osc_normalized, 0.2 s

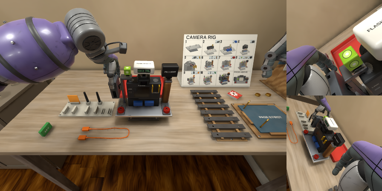R 388 -272 320, 0 0 -100, 76 64 0, 22, tips 15 21 124, 15 72 125, 6 43 74, -10 40 66. L 593 114 179, -1 0 -100, -100 1 1, 71, tips 15 -4 125, 24 -90 126, 7 -90 126, -10 -41 63. Base. Head 0 40. Camera 189 0 440, 77 0 -64, 0 -100 0

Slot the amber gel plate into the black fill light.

[0.000, 0.000, 0.000, 0.000, 0.000, 0.000, 0.54, 0.000, 0.000, 0.000, 0.000, 0.000, 0.000, 0.000, 0.000, 0.000, 0.000, 0.000, 0.000, 0.000, 0.003, 0.060, 0.000, 0.000, 0.000, -0.16, 0.000, -0.051, 0.000, 0.000, 0.054, 0.000, 0.000, 0.055, 0.000, -0.001, 0.003, 0.006, 0.000, 0.000, 0.000, 0.000, 0.000]
